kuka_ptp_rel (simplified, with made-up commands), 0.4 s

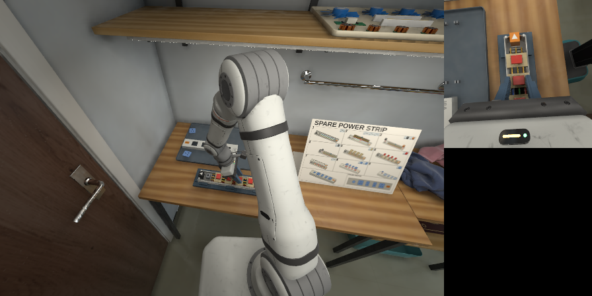R joints -27 33 124 -33 46 152, 428 90 61, -7 -47 -88, -99 13 1, 32. Torso joints 456. Base. Camera 3 153 726, 67 2 -74, 4 -100 0

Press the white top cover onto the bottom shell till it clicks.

PTP_REL {A1 1.01, A2 -1.69, A3 -6.09, A4 6.09, A5 2.56, A6 -7.83}
GRIP(68.6)
